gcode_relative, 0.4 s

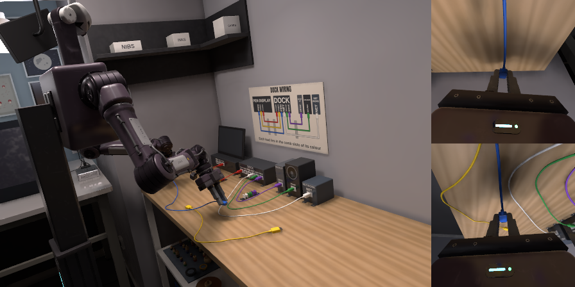R 402 -267 83, 10 -47 -87, 98 21 0, 17. L 481 318 84, 16 50 -85, -95 32 0, 17. Base. Camera -227 -1141 554, 58 79 -22, 78 -61 -15

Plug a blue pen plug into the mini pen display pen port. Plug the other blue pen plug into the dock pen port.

T1 G91 G1 X42.1 Y47.5 Z33.9 A0.0 B-0.2 C16.0 S0.0
T2 G91 G1 X29.8 Y-7.2 Z33.6 A0.0 B-0.1 C-16.5 S0.0
